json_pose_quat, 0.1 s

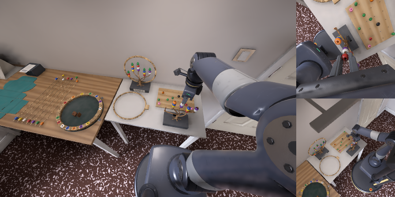R 367 43 263, -1 0 -100, 97 -25 -1, 19. Base. Camera 12 168 714, 58 12 -81, 20 -98 0
{"arm": {"position": [0.367, 0.043, 0.263], "rotation": [0.003, -0.792, -0.611, 0.003], "gripper": 0.019}, "base": [0.000, 0.000, 0.000]}

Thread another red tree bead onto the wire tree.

{"arm": {"position": [0.368, 0.043, 0.249], "rotation": [0.003, -0.792, -0.611, 0.002], "gripper": 0.009}}
